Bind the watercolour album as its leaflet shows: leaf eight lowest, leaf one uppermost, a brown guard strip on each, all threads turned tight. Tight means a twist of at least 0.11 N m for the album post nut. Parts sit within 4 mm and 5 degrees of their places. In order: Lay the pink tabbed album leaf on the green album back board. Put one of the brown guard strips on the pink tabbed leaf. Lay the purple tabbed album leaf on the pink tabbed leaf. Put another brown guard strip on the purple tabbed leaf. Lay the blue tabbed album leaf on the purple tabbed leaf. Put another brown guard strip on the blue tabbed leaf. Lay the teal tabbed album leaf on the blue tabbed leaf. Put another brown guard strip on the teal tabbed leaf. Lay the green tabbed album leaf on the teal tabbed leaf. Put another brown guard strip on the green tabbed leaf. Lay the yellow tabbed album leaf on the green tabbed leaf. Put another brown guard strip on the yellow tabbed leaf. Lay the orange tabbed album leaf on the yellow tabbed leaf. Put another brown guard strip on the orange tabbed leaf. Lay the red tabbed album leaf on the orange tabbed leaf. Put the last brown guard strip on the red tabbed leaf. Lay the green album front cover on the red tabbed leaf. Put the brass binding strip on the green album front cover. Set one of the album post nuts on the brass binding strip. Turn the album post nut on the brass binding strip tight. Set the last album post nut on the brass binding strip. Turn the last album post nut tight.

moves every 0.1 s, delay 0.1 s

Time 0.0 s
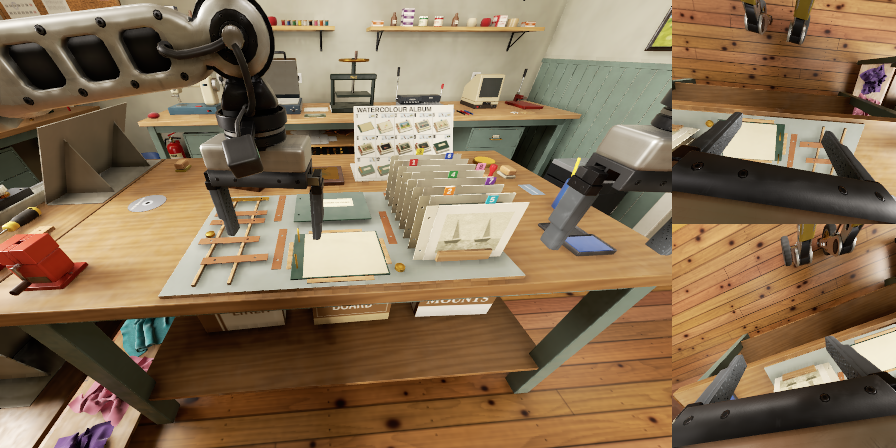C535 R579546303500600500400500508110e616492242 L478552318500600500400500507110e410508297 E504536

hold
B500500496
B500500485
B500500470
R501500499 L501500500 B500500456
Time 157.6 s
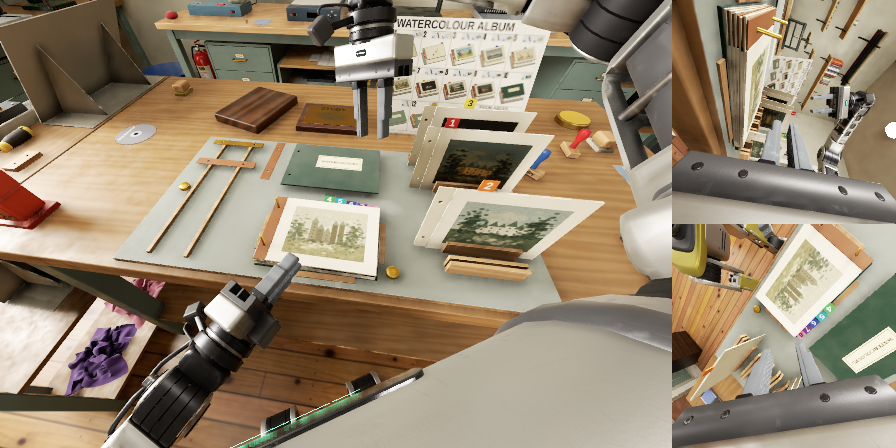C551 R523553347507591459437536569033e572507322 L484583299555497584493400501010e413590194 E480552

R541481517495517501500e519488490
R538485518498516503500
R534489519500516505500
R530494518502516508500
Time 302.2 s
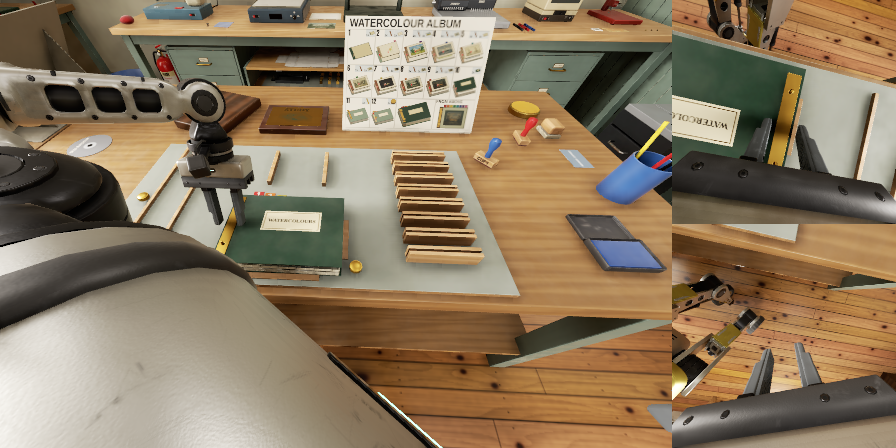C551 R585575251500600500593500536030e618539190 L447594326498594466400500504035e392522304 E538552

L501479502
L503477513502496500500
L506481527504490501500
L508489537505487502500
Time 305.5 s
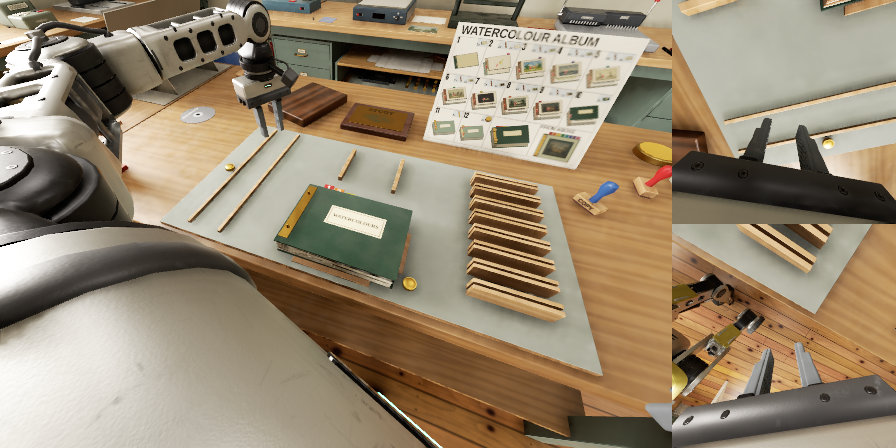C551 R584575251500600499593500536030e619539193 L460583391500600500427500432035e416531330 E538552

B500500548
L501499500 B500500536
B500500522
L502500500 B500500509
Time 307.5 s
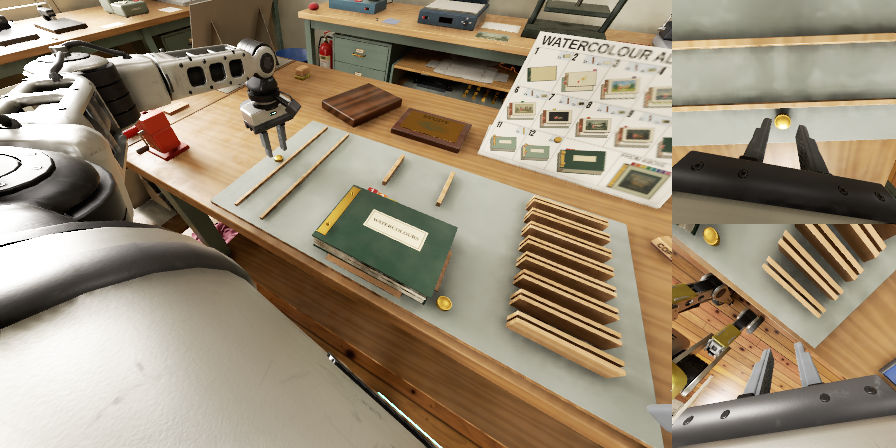C551 R585575251500600500593500536030e618539190 L460598391500600500427500431035e420534332 E538552

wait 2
L500505501
L499509502
L500511501
L500511500
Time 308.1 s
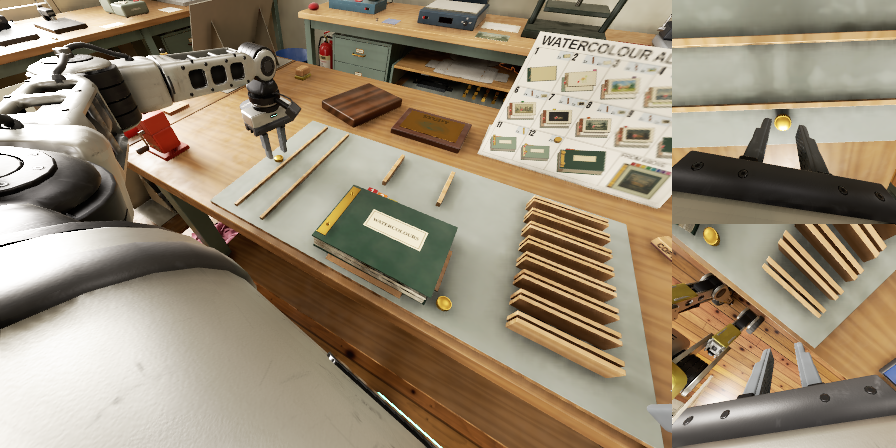C551 R585575251500600500593500536030e618539190 L459600392500600500427500431035e420535332 E538552

L499510500
L500508501
L500505500
hold
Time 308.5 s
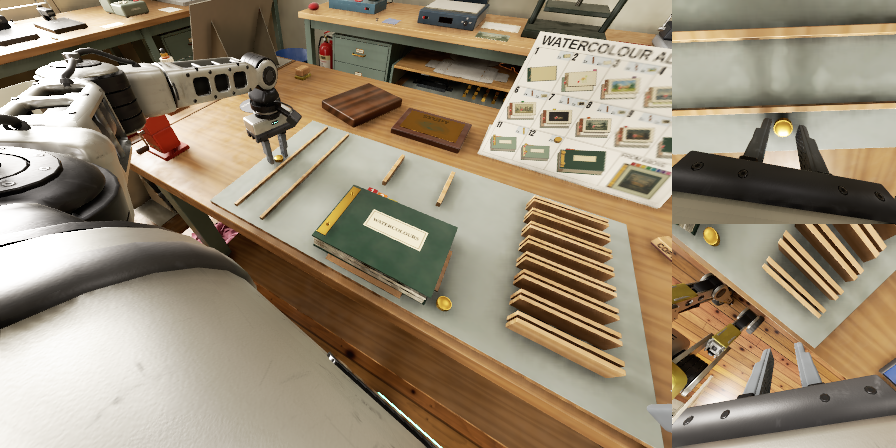C551 R585575251500600500593500536030e618539190 L459604392500600500427500431035e421537332 E538552

L500500500
hold
hold
L500500500500500500465
hold
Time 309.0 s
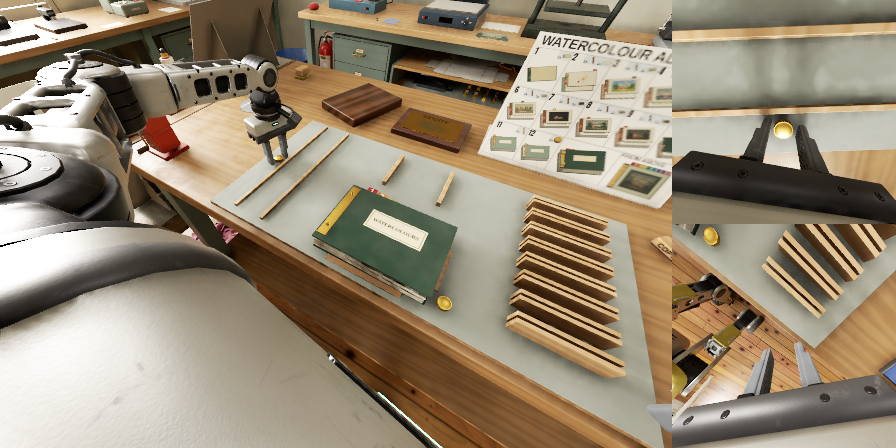C551 R585575251500600500593500536030e618539190 L459605392500600500427500431024e421537332 E538552

hold
hold
L500498500
L500491500
L501483499
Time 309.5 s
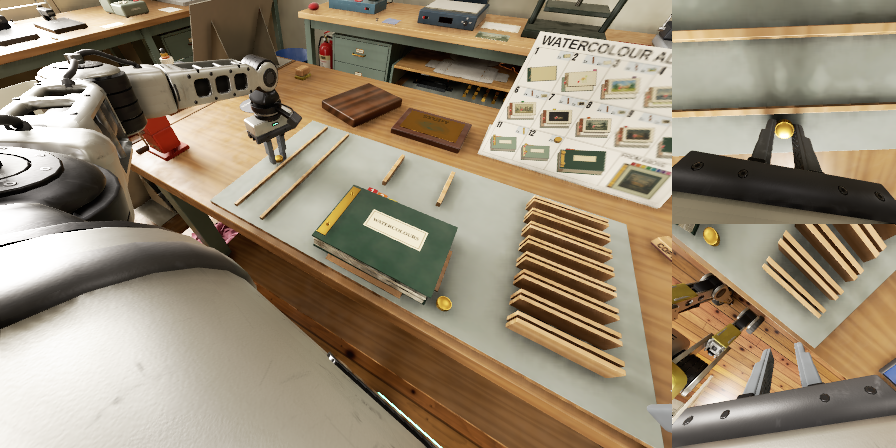C551 R585575251500600500593500536030e618539190 L459604392499600500427499431023e420536332 E538552

L504475493
L508471484500498500500
L514478472500496500500
L519488461500496500500
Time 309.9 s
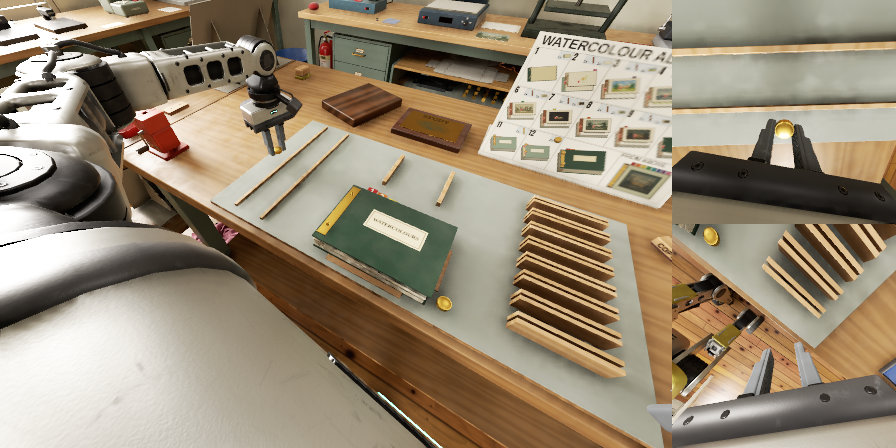C551 R585575251500600500593500536030e618539190 L463592385500600500429500429023e416533330 E538552

L522493456499495500500
L523494456499495500500
L523494456499495500500
L523494455499495500500
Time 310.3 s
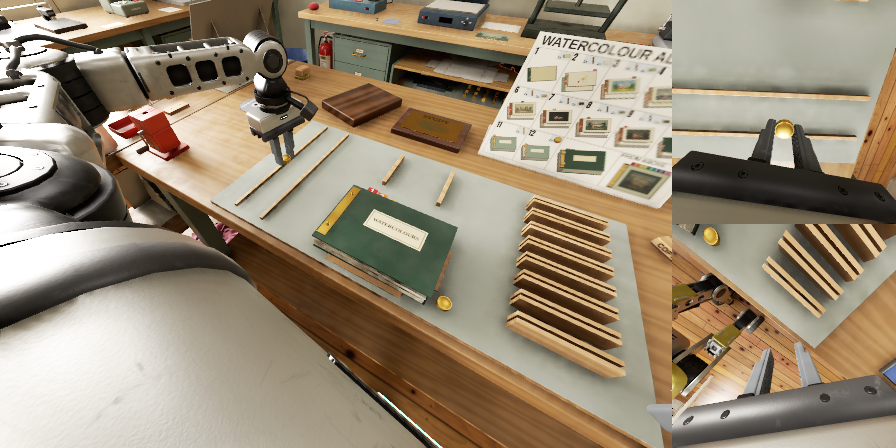C551 R585575251500600500593500536030e618539190 L473589365499600500435500424023e412532327 E538552

L523495455500495500500
L522495456500495500500e503497503
L522494457499495499500
L522493458499495499500
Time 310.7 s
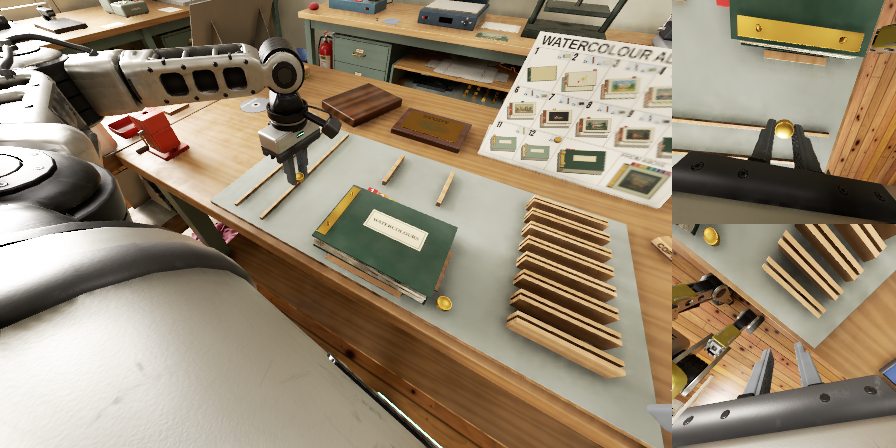C551 R585575251500600500593500536030e618539190 L482587348499600501440500420023e413531328 E538552

L520495461499495500500
L518497465500496500500
L514503473500497500500
L510509480499498500500
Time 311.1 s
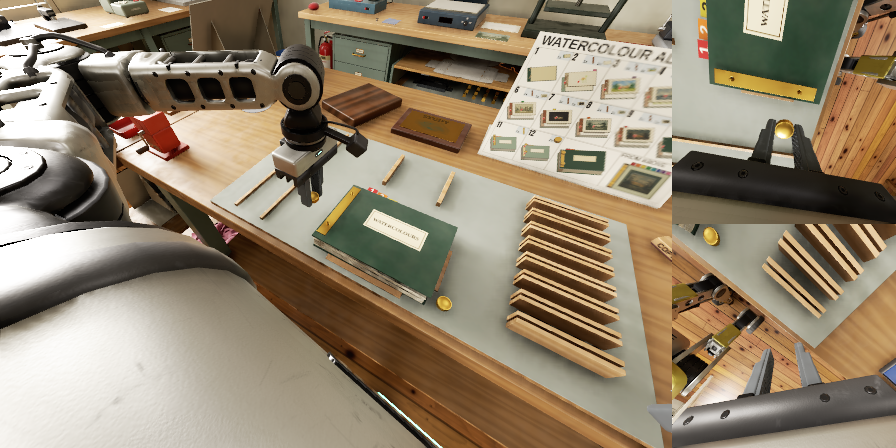C551 R585575251500600500593500536030e618539190 L490585331500600501445500416023e419533332 E538552

L506512489
L503512496500499500500
L500507499
hold
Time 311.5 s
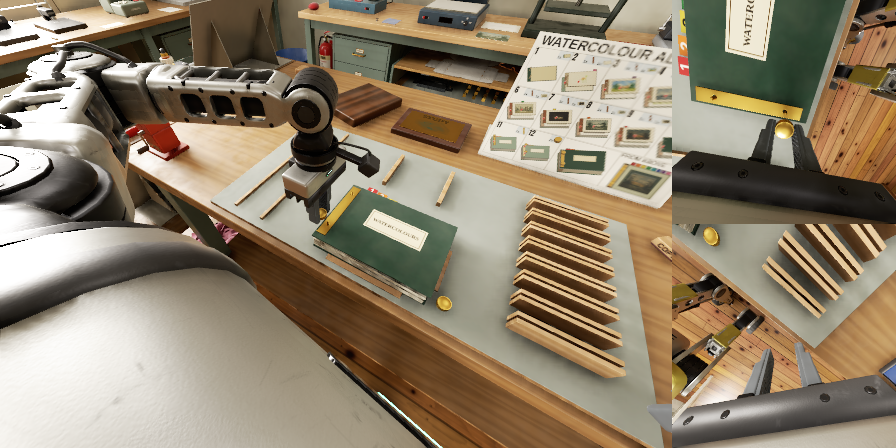C551 R585575251500600500593500536030e618539190 L492590327499600500447500415023e421535333 E538552

L500500500
hold
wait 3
L501500500
L503500499
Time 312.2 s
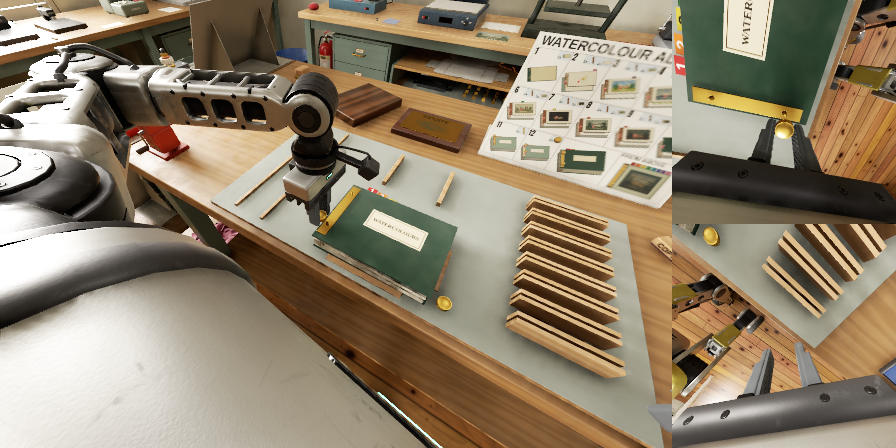C551 R585575251500600500593500536030e618539190 L492590327500600500447500415023e421535333 E538552

L505501498
L505501498
L505501498
L505501498
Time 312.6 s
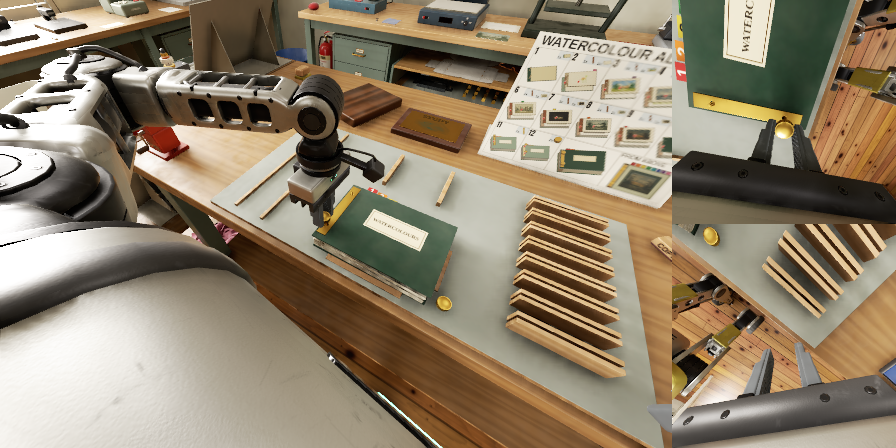C551 R585575251500600500593500536030e618539190 L494591326500600500447500415023e423536334 E538552

L504503499
L502504499
L501505499
L500505500
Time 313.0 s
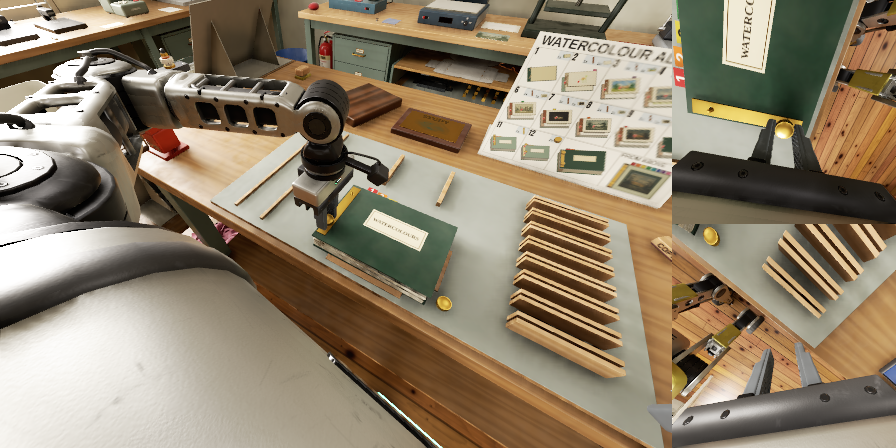C551 R585575251500600500593500536030e618539190 L496592326499600500447500415023e424537334 E538552

L500505500
hold
L501500500
hold
hold
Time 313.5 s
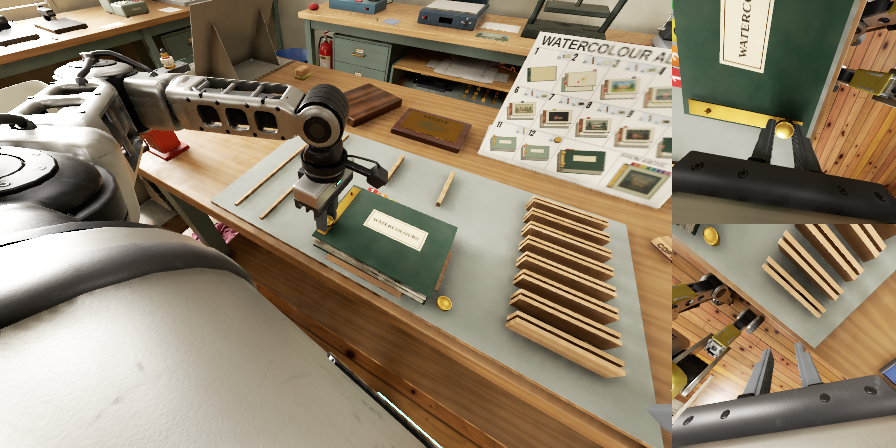C551 R585575251500600500593500536030e618539190 L496593326499600500447500415023e424537334 E538552

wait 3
L501500500500500499505
hold
L501500500500504500500
L501500500500512500500
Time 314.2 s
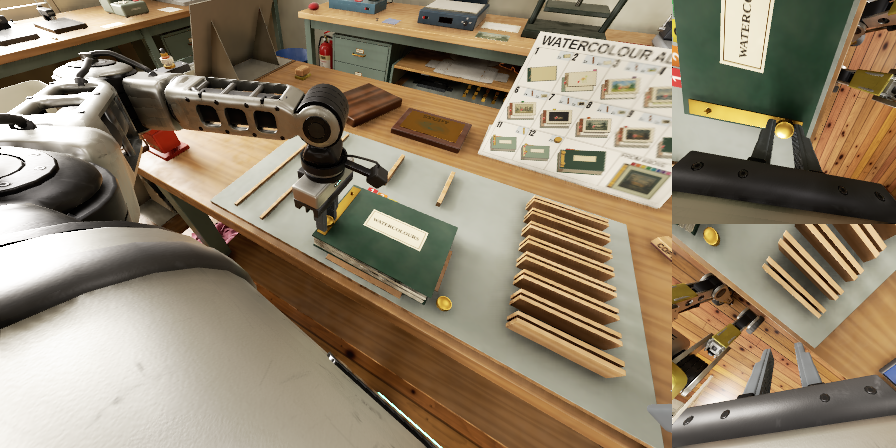C551 R585575251500600500593500536030e618539190 L495593326500600500446500416024e424537334 E538552

L501501500500525499500
L501501500500539499500
L501501500500549500500
L501501500500552500500
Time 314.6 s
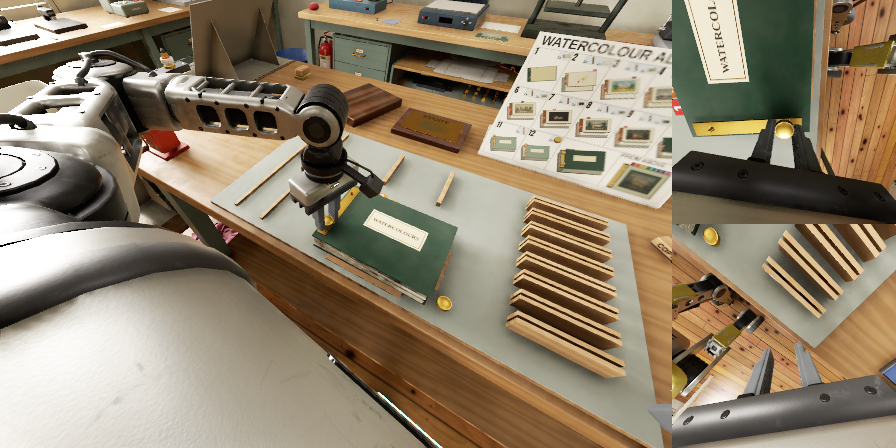C551 R585575251500600500593500536030e618539190 L496593326500600500410500457024e424537334 E538552

L500501500499552500500
L500501500499552500500
L500500499500552500500e500495501
L499500499500552500500
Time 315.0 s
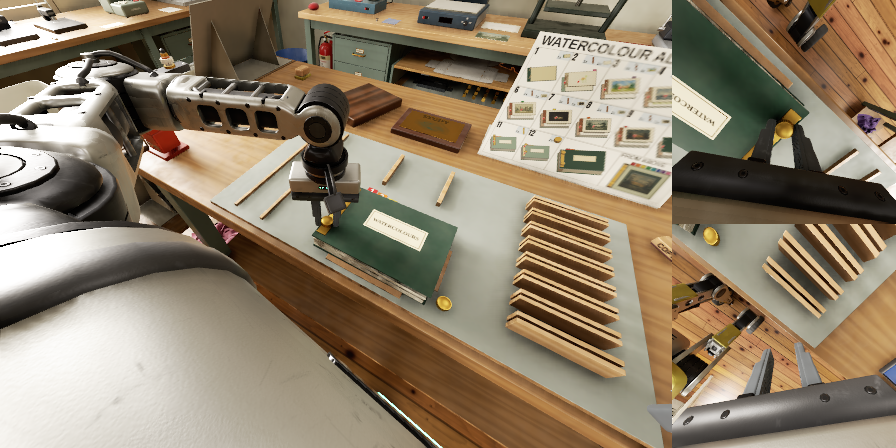C551 R585575251500600500593500536030e618539190 L496593326500600500406500534024e424536334 E538552

L499500500499552500500
L499500500499552500500
L499500500500552500500
L498500500500552500500
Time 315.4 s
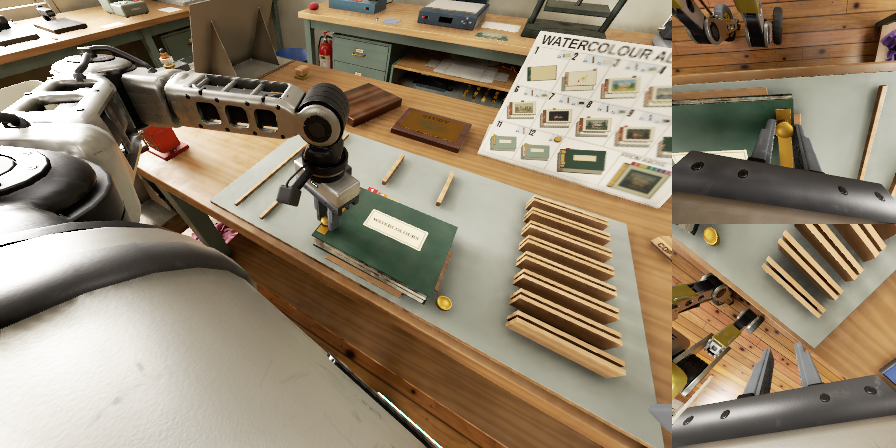C551 R585575251500600500593500536030e618539190 L496593326500600500458500591024e424536335 E538552

L498500500500552500500
L498500501500552500500e501495500
L498500501500552501500
L498500501500551501500
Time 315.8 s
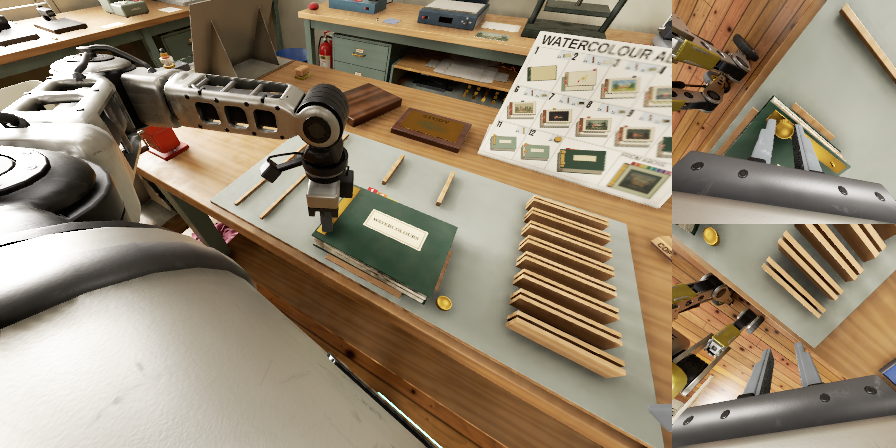C551 R585575251500600500593500536030e618539190 L496593325501600500526500596024e424535335 E538552

L498500502500551500500
L498500502500552500500
L498500502501552500500
L499500502501552500500
